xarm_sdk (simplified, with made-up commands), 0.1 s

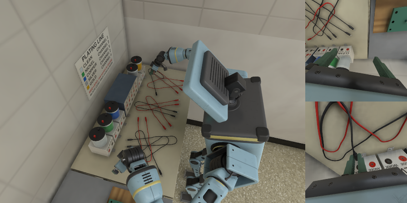R 596 -579 46, 42 2 -91, -1 100 1, 10. L 495 300 223, 40 -15 -91, 34 94 0, 110. Base. Camera 264 596 1109, 17 -62 -77, -96 -27 1
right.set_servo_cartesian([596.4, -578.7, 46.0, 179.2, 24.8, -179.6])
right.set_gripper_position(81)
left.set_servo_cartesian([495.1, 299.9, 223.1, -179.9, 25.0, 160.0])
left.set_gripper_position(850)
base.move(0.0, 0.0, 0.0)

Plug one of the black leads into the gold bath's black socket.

right.set_servo_cartesian([613.3, -578.0, 51.8, 179.2, 24.8, -180.5])
right.set_gripper_position(0)
left.set_servo_cartesian([495.2, 299.8, 223.1, -179.9, 25.0, 160.0])
base.move(-0.2, 0.1, 0.0)
